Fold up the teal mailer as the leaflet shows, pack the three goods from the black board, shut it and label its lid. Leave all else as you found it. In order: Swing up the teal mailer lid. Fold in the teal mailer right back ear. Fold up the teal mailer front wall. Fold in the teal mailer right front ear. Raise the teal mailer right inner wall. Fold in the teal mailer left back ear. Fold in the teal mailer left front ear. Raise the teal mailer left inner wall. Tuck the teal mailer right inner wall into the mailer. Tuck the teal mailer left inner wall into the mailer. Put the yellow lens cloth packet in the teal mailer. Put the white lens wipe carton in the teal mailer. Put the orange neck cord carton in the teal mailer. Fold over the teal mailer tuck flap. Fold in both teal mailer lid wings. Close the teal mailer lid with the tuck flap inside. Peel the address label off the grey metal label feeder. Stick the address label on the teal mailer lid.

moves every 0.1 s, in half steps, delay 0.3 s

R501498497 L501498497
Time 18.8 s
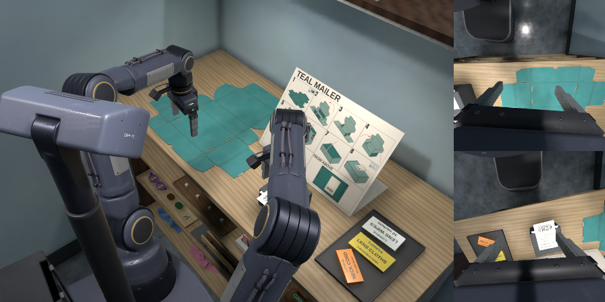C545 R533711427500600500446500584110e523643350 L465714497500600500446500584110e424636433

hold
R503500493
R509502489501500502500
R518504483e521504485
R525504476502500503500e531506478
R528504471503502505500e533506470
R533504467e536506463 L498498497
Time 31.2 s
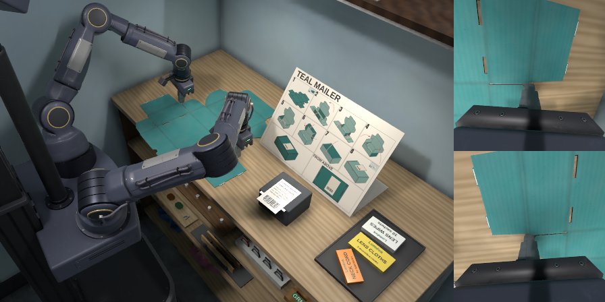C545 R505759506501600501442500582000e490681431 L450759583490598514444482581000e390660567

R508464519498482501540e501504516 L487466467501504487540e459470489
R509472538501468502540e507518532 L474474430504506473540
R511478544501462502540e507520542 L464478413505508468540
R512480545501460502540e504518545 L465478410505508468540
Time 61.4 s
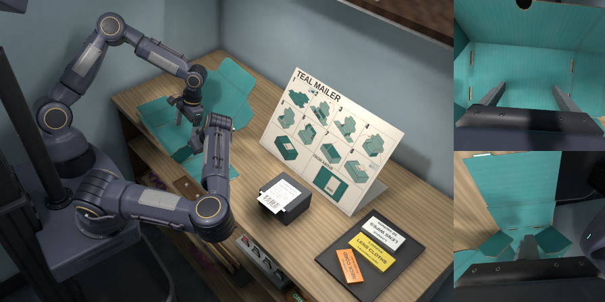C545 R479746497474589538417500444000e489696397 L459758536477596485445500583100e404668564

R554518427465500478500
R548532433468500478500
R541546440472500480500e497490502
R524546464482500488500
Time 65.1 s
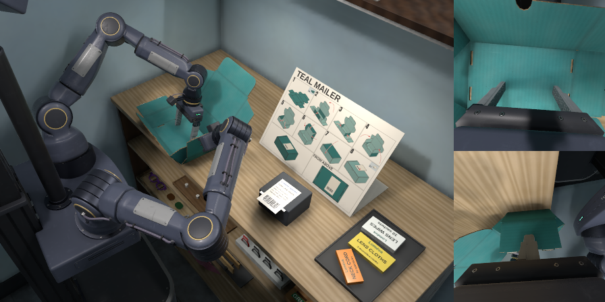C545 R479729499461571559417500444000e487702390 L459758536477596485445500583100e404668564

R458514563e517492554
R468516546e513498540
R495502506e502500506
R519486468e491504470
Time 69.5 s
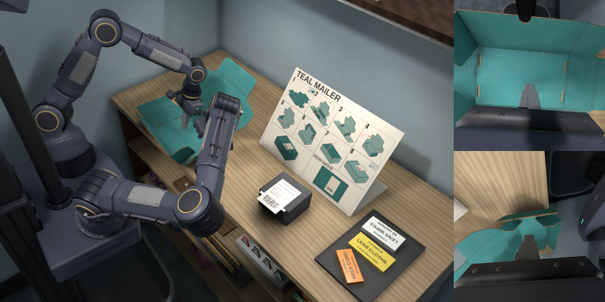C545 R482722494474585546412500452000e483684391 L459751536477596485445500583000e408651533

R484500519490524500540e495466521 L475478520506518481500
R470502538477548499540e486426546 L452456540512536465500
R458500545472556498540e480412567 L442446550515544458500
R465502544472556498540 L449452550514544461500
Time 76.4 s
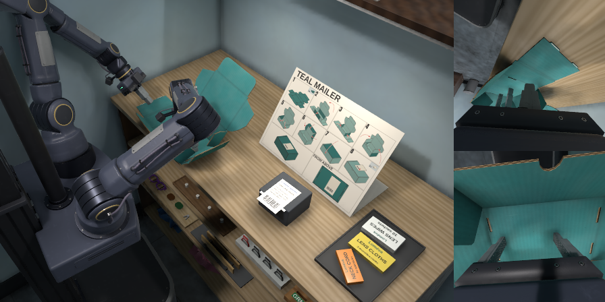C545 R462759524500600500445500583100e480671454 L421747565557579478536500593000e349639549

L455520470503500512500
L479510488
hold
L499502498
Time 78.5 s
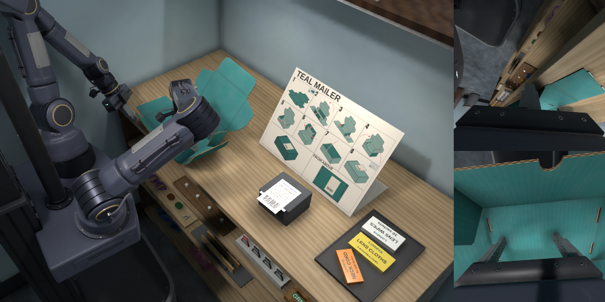C545 R462759524501600500445500583100e480671454 L413753548546587482537500593000e347637544

L545480515497526492500
L543484502497528492500
L541484489495528493500
L539486478494528492500
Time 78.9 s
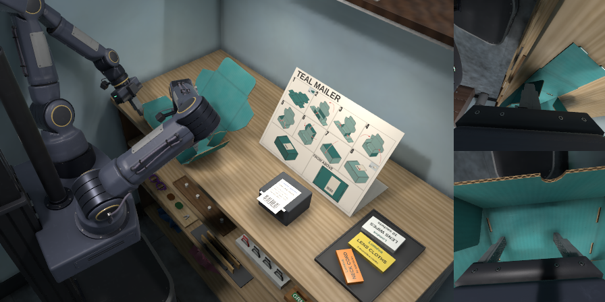C545 R462759524501600500445500583100e480671454 L422748553546584472550501586000e351638548

L535492469494528492500
L530500462494526495500
L528506459494526495500
L523512455494524495500
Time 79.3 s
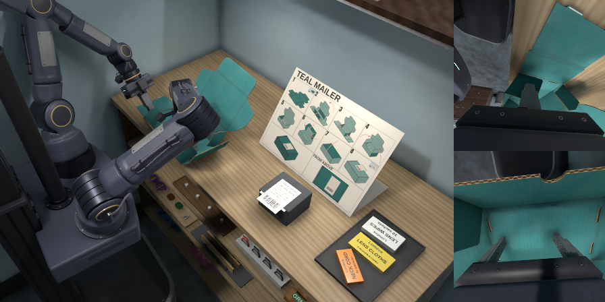C545 R462759524501600500445500583100e480670454 L431745550543581460568500573000e357641554

L517520454495520496500
L509522457498514497500
L501520463
L497514475
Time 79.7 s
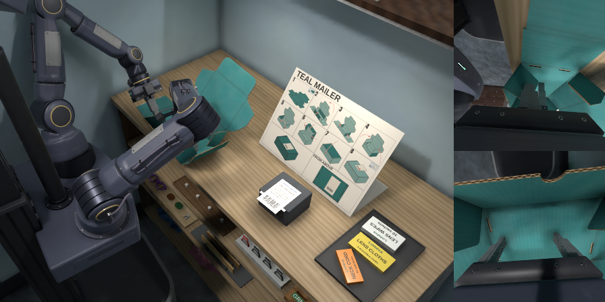C545 R462759524500600500445500583100e480670454 L436747541537577449581501559000e363645559

L497508488
L501498516501500502500
L507484556506500505500
L509476584510500508500
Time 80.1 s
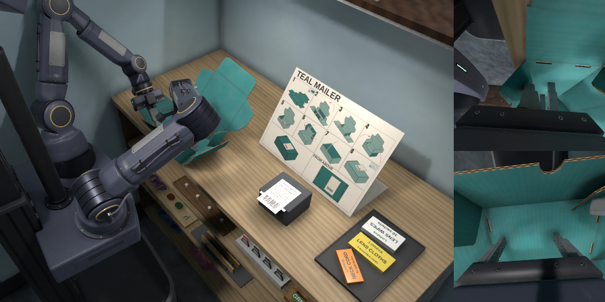C545 R462759524500600500445500583100e480671454 L437751535536577447583500555000e365646561

L506474590512500506500
L496482590517500510500
L479492590526500516500
L464502583531500520500
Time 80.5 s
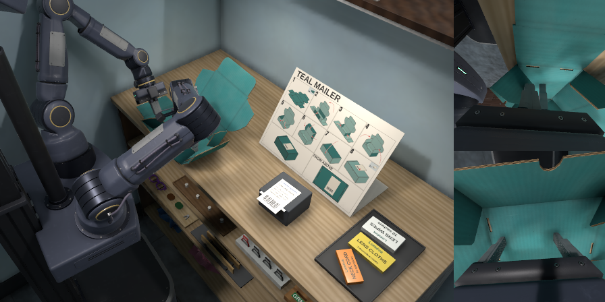C545 R462759524500600500445500583100e480671454 L438747547533581450583500555000e365645560

L456506581533500523500
L453510583536500524500
L452514579535500522500
L453526573533500523500
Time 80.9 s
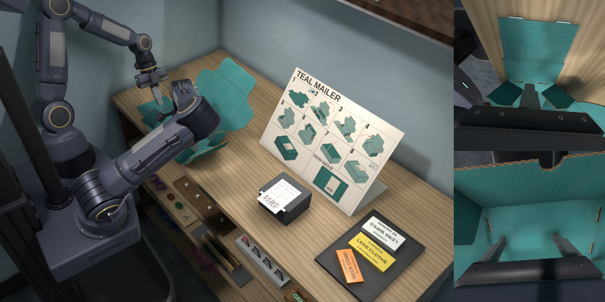C545 R462759524500600500445500583100e480671454 L433746567521592467583500555000e366644557

L455542569532500522500e532504497
L467546551525500515500
L484542523512500506500
L495532503
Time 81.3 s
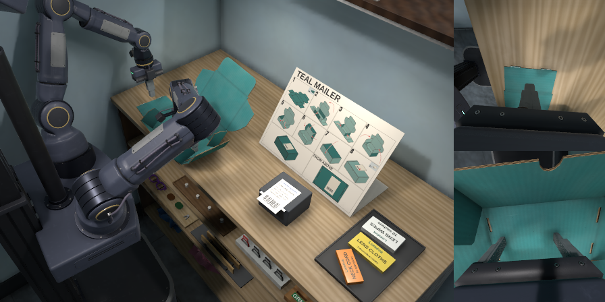C545 R462759524501600500445500583100e480671454 L422751584505600492583501555000e370643556

L499524498
L502514496
L504504492
L506504488
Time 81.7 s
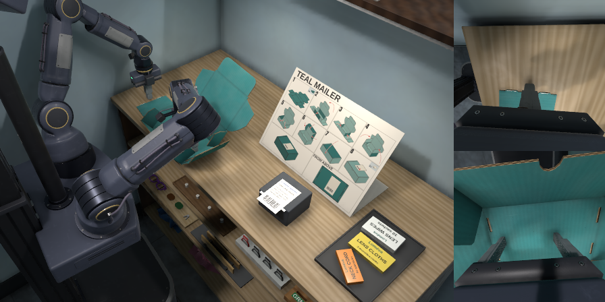C545 R462759524500600500445500583100e480671454 L419759589500600500583500556000e374646558

L508504487
L506504488
hold
L504504492
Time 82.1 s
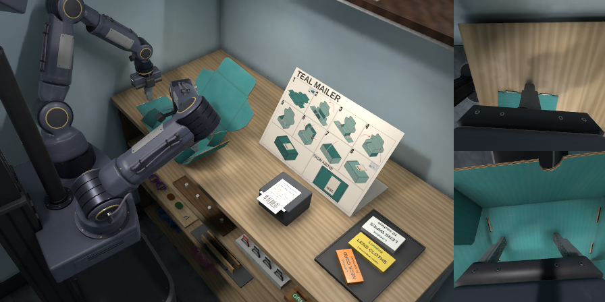C545 R462759524501600500445500583100e480671454 L420760588500600500583500556000e374645557

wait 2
L504502492
L506498491
L506490488
L506480488
L508474487
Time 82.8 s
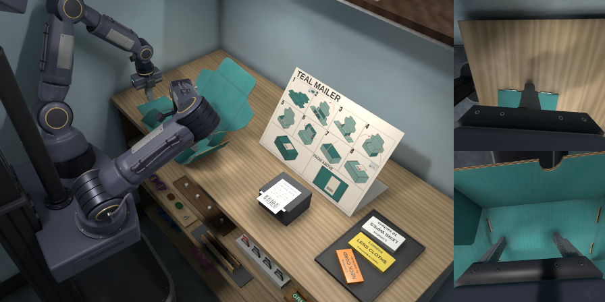C545 R462759524501600500445500583100e480671454 L420760587500600500583500556000e374645557

L510470483
L514470481495500496500
L512472479488500494500
L514476478477500484500
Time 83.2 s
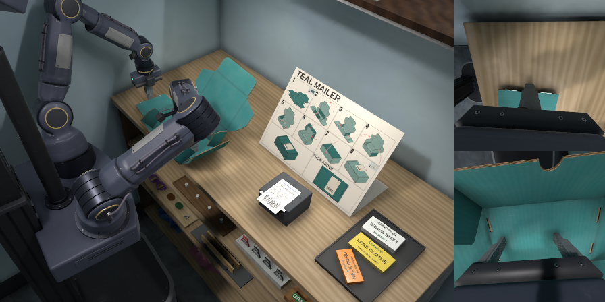C545 R462759524500600500445500583100e480671454 L420756587499600501583500556000e372644555

L516480474464500476500
L518486470450500466500
L522484468445502462500
L523466470457500469500
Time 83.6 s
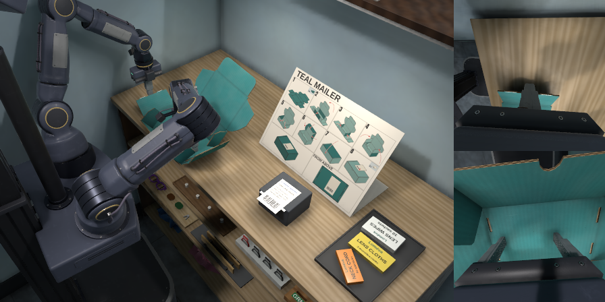C545 R462759524500600500445500583100e480671454 L422750584507599490583500556000e367643556

R499526496 L523448467470500477500
L526438460476500483500
L530438452474500484500
L538444445477500484500
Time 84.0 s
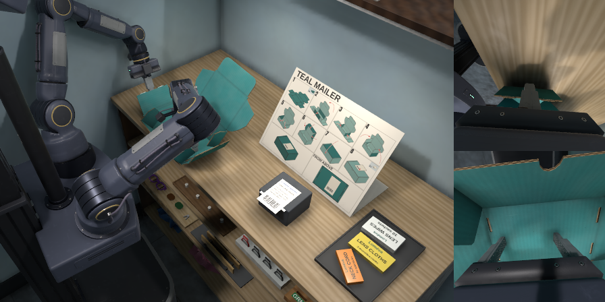C545 R462759524500600500445500583100e480671454 L427744578528586458583500556000e362647562

L542452437481500486500
L545464431487500492500
L548478426
L552492423
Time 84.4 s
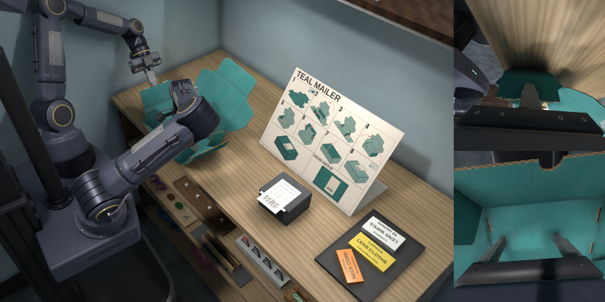C545 R462759524500600500445500583100e480671454 L435730565538572443583500556000e360645560

L548504428
L542512437
L529516454
L505504489
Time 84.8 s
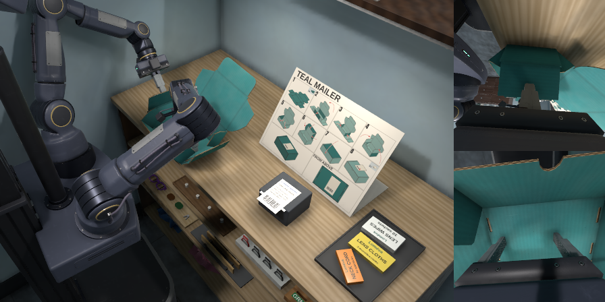C545 R462759524500600500445500583100e480671454 L444728551539571441583500556000e363644558

L480488531
L458484563
L449488574501500502500
L456486567510496508500
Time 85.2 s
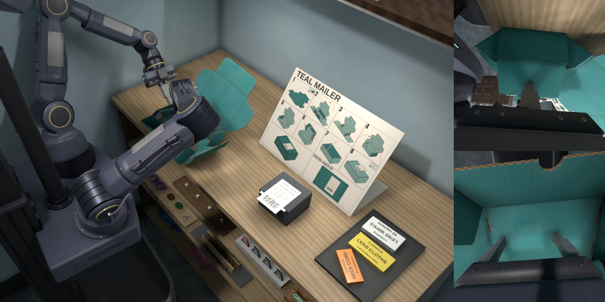C545 R462759524500600500445500583100e480671454 L448729545539571441583500556000e363644558

L464478554520490515500
L469474543524488517500
L473476538525490519540
L493488507530500523540
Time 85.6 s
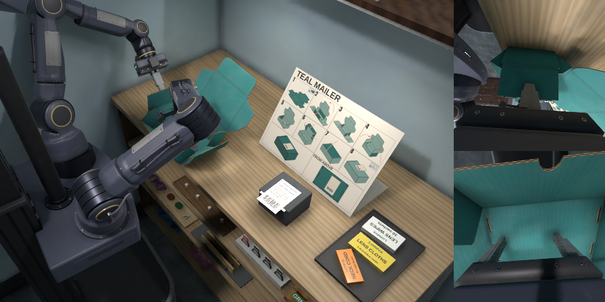C545 R462759524500600500445500583100e480671454 L439726560538575446582500558000e358642555

L515502475535510527540
L526514463539512529540
L523524467539510529540
L518534473540506526540
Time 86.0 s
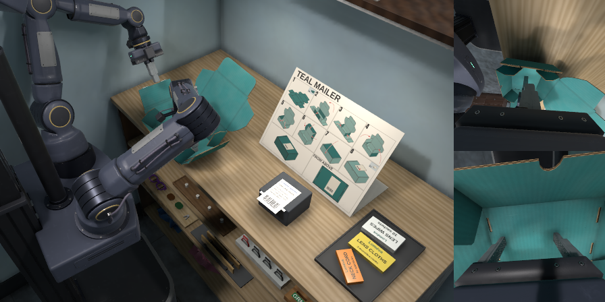C545 R462759524500600500445500583100e480671454 L435722564527590465580500560006e358639550

L512538482536502524540
L506528491525500515540
L502514496512500506539
hold
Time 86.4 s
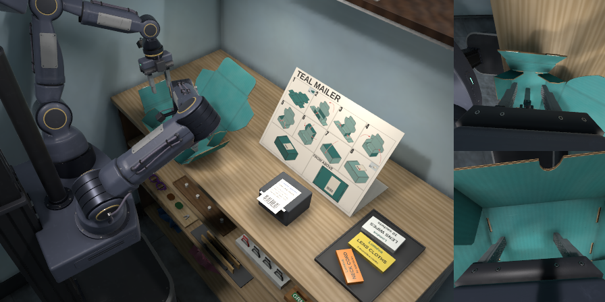C545 R462759524500600500445500583100e480671454 L440728558505599492583500555064e368639548

hold
hold
L516508506496500508500
L534516511490500514500
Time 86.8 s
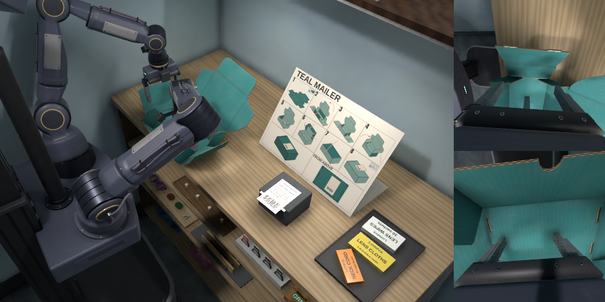C545 R462759524500600500445500583100e480671454 L440731557500600500583500556110e370639547

L542520512490500517500
L538518513489500515500e569532516
L522520507492500510500
L506520501
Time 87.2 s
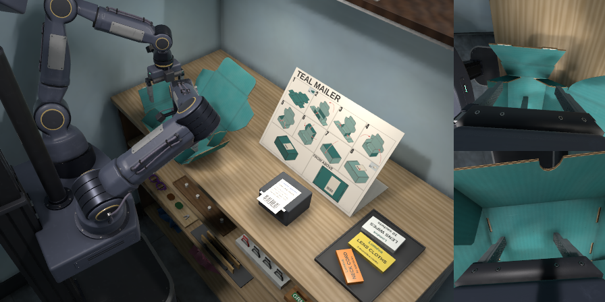C545 R462759524500600500445500583100e480671454 L445733559493600495583508555110e381644551

L500518500500500500500
L497514499498502501500
L489506491498506504500
L478498479498510504500
